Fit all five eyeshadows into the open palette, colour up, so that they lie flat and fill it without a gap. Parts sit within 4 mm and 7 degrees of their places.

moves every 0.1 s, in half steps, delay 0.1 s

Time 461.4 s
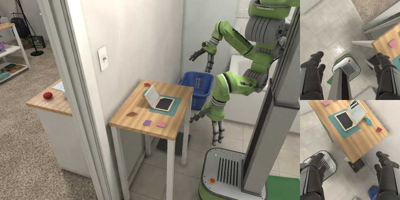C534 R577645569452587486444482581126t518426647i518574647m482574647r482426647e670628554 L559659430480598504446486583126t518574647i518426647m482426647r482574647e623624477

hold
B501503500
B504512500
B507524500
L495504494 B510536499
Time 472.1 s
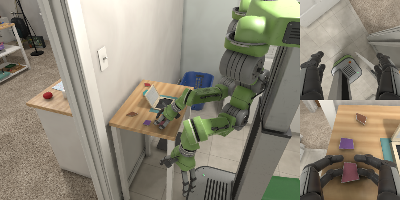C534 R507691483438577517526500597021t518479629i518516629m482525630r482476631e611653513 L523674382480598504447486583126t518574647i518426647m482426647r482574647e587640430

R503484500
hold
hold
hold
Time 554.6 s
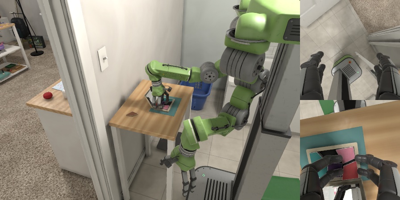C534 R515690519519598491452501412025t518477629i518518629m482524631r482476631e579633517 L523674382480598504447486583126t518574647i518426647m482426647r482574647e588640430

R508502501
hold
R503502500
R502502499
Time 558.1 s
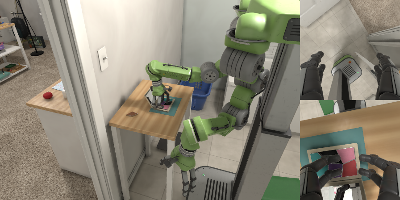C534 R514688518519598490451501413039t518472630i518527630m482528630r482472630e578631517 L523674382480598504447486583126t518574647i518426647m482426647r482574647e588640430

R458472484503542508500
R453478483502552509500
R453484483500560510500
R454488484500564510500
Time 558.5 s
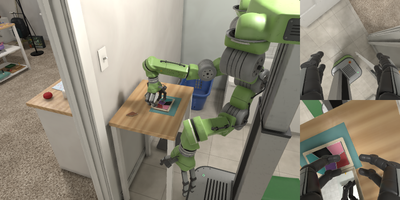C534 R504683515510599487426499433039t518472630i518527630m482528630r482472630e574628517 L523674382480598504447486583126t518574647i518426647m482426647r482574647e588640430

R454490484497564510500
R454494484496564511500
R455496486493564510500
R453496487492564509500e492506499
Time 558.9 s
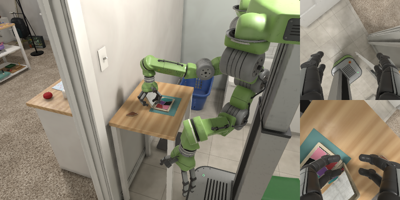C534 R494681511497599483404493474039t518472630i518527630m482528630r482472630e572627517 L523674382480598504447486583126t518574647i518426647m482426647r482574647e588640430

R453498487489564508500e490508500 Le499502498
R453502487486564508500
R453500487483564507500
R456504488482564506500
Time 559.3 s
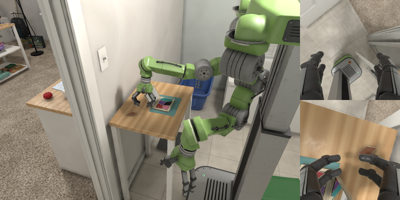C534 R483681508484596479403488521039t518472630i518527630m482528630r482472630e570628517 L523674382480598504447486583126t518574647i518426647m482426647r482574647e587640430

R453506487481564504500
R453508487479560505500
R456510488479554505500
R462510488481548504500
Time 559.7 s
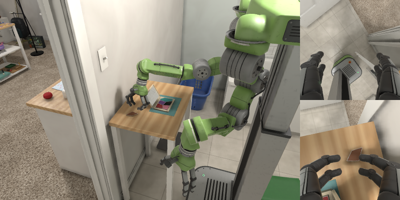C534 R472683505471593476423492563039t518472630i518527630m482528630r482472630e567628516 L523674382480598504447486583126t518574647i518426647m482426647r482574647e587640430

R468510491485538503500
R474512492488528504500
R481510494492516503500
R488508497496508501500
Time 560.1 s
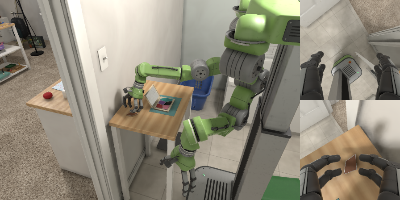C534 R466685504464590475440499580039t518472630i518527630m482528630r482472630e565628516 L523674382480598504447486583126t518574647i518426647m482426647r482574647e587640430

R496504498
hold
R503500500
hold
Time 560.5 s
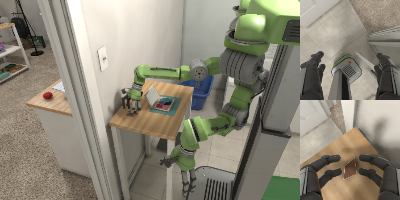C534 R464686503463589474443500582039t518472630i518527630m482528630r482472630e564628516 L523674382480598504447486583126t518574647i518426647m482426647r482574647e587640430

hold
R503504500
R503512500
R503518500
R503520500
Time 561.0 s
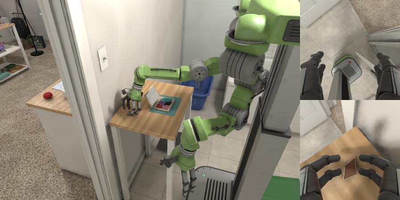C534 R464688503463589474443500582039t518472630i518527630m482528630r482472630e564628516 L523674382480598504447486583126t518574647i518426647m482426647r482574647e587640430

R504518502
R503516500
R501510502
R503508500
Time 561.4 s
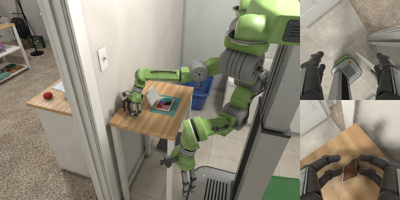C534 R464692503463589474443500582039t518472630i518527630m482528630r482472630e564629516 L523674382480598504447486583126t518574647i518426647m482426647r482574647e587640430

hold
hold
hold
Rt500504500i500497500m500497500r500503500
Rt500506500i500495500m500495500r500505500
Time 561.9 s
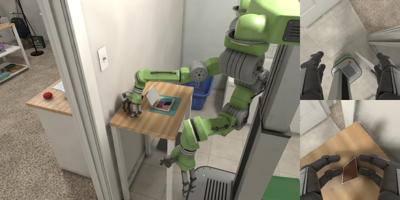C534 R464693503463589474443500582039t518472630i518527630m482528630r482472630e564629516 L523674382480598504447486583126t518574647i518426647m482426647r482574647e587640430

Rr500505500
Ri500495500m500495500r500505500
Rt500501500m500501500r500499500
Rt500502500m500501500r500499500
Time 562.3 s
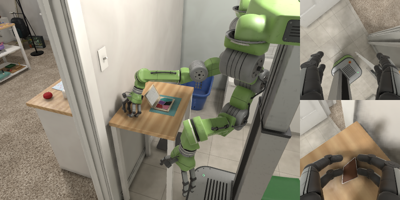C534 R464693503463589474443500582029t518478630i518522630m482524631r482476631e564629516 L523674382480598504447486583126t518574647i518426647m482426647r482574647e587640430

Rt500498499i500498499m500497498r500504498
Rt500500499i500496498m500493498r500507498
Rr500507498
Rt500502499i500496499m500493498r500507498
hold
Rt500501500i500499500
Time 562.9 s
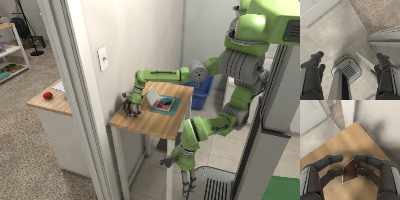C534 R464693503463589474443500582020t518479629i518516628m482523630r482477630e564629516 L523674382480598504447486583126t518574647i518426647m482426647r482574647e587640430

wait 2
R503496500498502501500m500494498r500506498
R502492499
R500486500
R500480500
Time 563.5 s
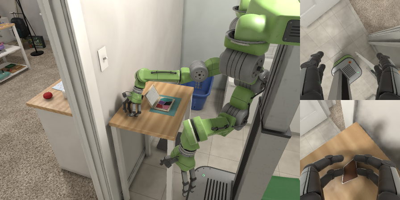C534 R464692503463589474443500582020t518480629i518516628m482523630r482477630e564629516 L523674382480598504447486583126t518574647i518426647m482426647r482574647e587640430

R503480500
R503482500
hold
hold
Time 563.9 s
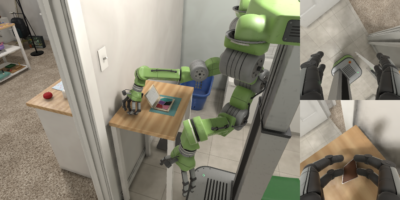C534 R464688503462589474443500582020t518480629i518516628m482523630r482477630e565628516 L523674382480598504447486583126t518574647i518426647m482426647r482574647e587640430

hold
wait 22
R508488501
R516476501501498502500
R527470500501488502500
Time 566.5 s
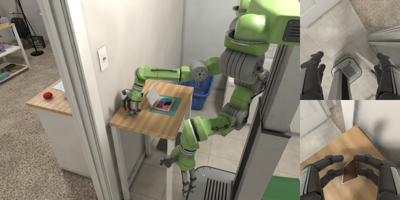C534 R465687503462589474443500582020t518480629i518516628m482523630r482477630e566629516 L523674382480598504447486583126t518574647i518426647m482426647r482574647e587640430

R539474499500474500500
R545478497499458498500
R546482496499446498500
R545486497499440498500
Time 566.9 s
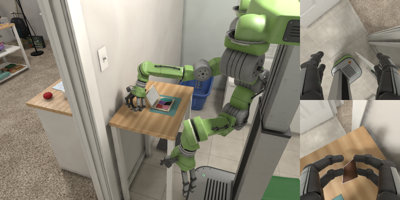C534 R473682502469589467427499568020t518480629i518516628m482523630r482478630e569628518 L523674382480598504447486583126t518574647i518426647m482426647r482574647e587640430

R546490498499436498500m500494498
R544492500499436498500
R544492500500434500500
R546494501500434500500
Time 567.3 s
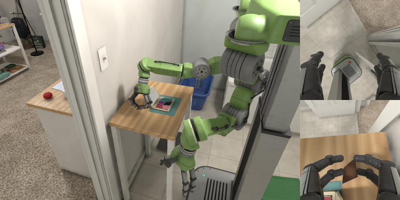C534 R482680501486589456404499529020t518480629i518516628m482523630r482478630e567626520 L523674382480598504447486583126t518574647i518426647m482426647r482574647e587640430

R544496502499434498500
R542496504499434498500
R542498506500434497500
R540498508500436497500
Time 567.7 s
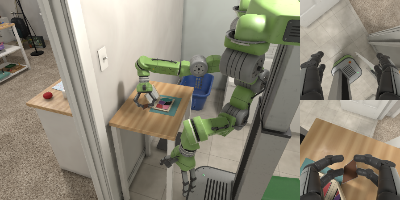C534 R492679502507589455402499482020t518480629i518516628m482523630r482478630e563622520 L523674382480598504447486583126t518574647i518426647m482426647r482574647e587640430

R540498508499436498500
R540498510500434500500
R538500512500434500500
R538500512502434499500
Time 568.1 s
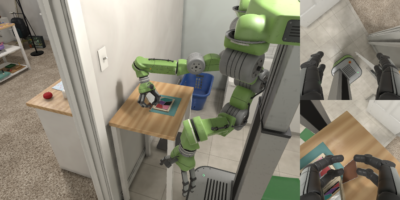C534 R500679504527589463420499440020t518480629i518516628m482523630r482478630e560619519 L523674382480598504447486583126t518574647i518426647m482426647r482574647e587640430

R537500513502436499500
R535500514500436500500
R535500517499436498500
R536502518500436497500e503488483
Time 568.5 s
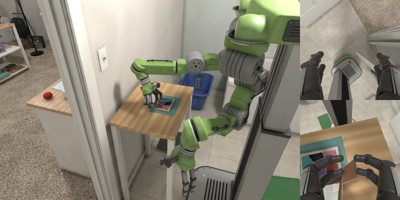C534 R507680507539589477451499413020t518480629i518516628m482523630r482478630e559617517 L523674382480598504447486583126t518574647i518426647m482426647r482574647e587640430

R533502518502436499500e510492483
R531504519500436500500e517496483 Le500498500
R530504520500436500500e524502482 Le500504500
R529504523502436499500e531506485 Le499504498
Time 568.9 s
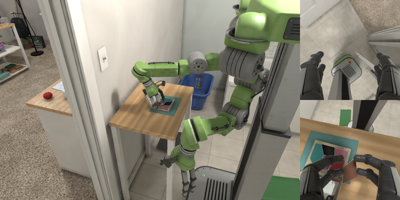C534 R514681512546589500501499400020t518480629i518516628m482523630r482478630e563616513 L523674382480598504447486583126t518574647i518426647m482426647r482574647e588639430

R528504524502436499500e537512486 Le499504498
R527506527500436500500e543516488 Le499504498
R527506527500436500500e550524493
R527508530500436500500e554528495
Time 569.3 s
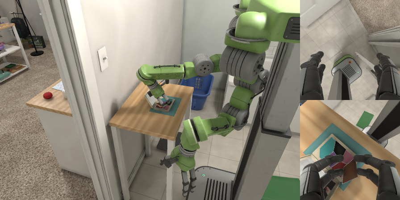C534 R519682518541589521546500411020t518480629i518516628m482523630r482478630e572620511 L523674382480598504447486583126t518574647i518426647m482426647r482574647e587640429

R525508534500436500500e558528497
R523510538500442500500e557524503
R520510540502450499500e552526506
R514510539502462499500 Le501492502
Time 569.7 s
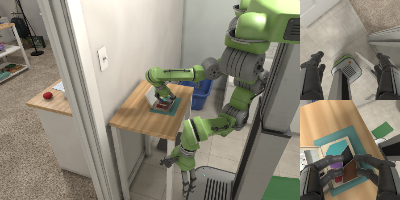C534 R524684526528589536579500439020t518480629i518516628m482523630r482478630e584626511 L523674382480598504447486583126t518574647i518426647m482426647r482574647e587641429

R510510537500474500500
R507508530500486500500
R505508521
R503502510501498502500
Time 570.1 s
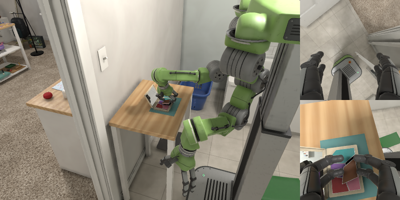C534 R525686533522589540588499453020t518480629i518516628m482523630r482478630e588629513 L523674382480598504447486583126t518574647i518426647m482426647r482574647e587640430

hold
hold
hold
hold
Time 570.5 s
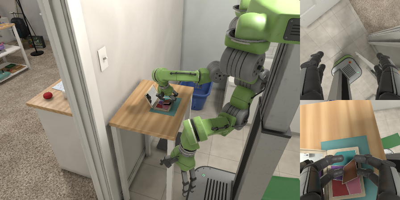C534 R525686534521589541589500454020t518480629i518516628m482523630r482478630e589630513 L523674382480598504447486583126t518574647i518426647m482426647r482574647e588640430

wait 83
R507500500
R512502499
R516504498
R517504500500502500500
